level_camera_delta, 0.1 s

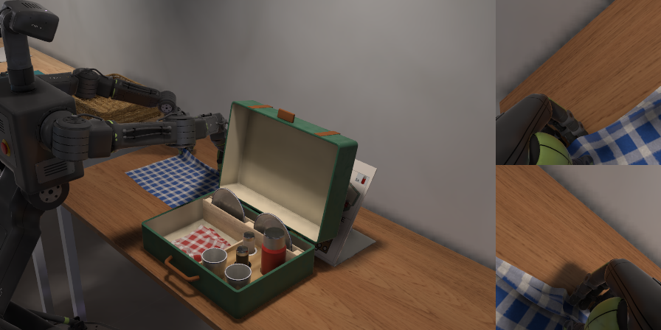R -71 995 1863, -16 98 -14, 72 21 66, 20, tips 15 30 125, 21 64 127, 4 66 126, -14 67 124, -31 67 111. L -232 995 2033, -16 98 -14, -72 -21 -66, 19, tips 15 -31 124, 22 -64 128, 4 -67 126, -14 -67 123, -30 -69 111. Base. Camera 1021, 0 46 89, 100 -1 0

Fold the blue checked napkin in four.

R500500500500500500530t500483500i500515499m500512499r500511499l502513499 L500500500500500500531t500517500i499484498m501489500r501489499l502489498 B500500500
